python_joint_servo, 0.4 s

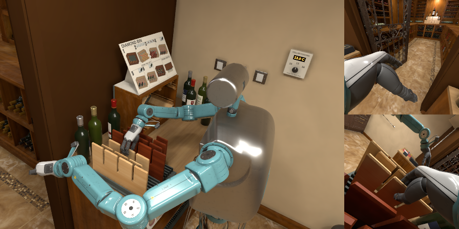R joints 60 18 -55 89 76 -62 -27, 487 43 185, 5 23 -97, 17 96 23, 18, tips 15 31 124, 21 63 125, 4 63 125. L joints 67 55 -57 81 55 -45 77, 669 360 254, 41 -52 -75, -80 -60 -3, 96, tips 16 9 124, 21 -100 126, 4 -103 126. Torso joints 360. Base. Camera -20 944 1053, 27 -81 -52, -92 -37 10
right.servo_j([1.039, 0.314, -0.968, 1.556, 1.320, -1.080, -0.477])
right.gripper.move(0.018)
right.move_thumb(0.015, 0.031, 0.124)
right.move_index(0.021, 0.063, 0.125)
right.move_middle(0.004, 0.063, 0.125)
left.servo_j([1.169, 0.967, -0.989, 1.406, 0.955, -0.778, 1.342])
left.gripper.move(0.096)
left.move_thumb(0.016, 0.009, 0.124)
left.move_index(0.021, -0.100, 0.126)
left.move_middle(0.004, -0.103, 0.126)
torso.move(0.360)
base.move(0.000, 0.000, 0.000)

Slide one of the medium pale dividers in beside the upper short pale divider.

right.servo_j([0.976, 0.305, -0.987, 1.504, 1.303, -1.021, -0.551])
right.gripper.move(0.017)
right.move_index(0.021, 0.063, 0.126)
left.move_thumb(0.015, 0.010, 0.124)
left.move_index(0.021, -0.102, 0.125)
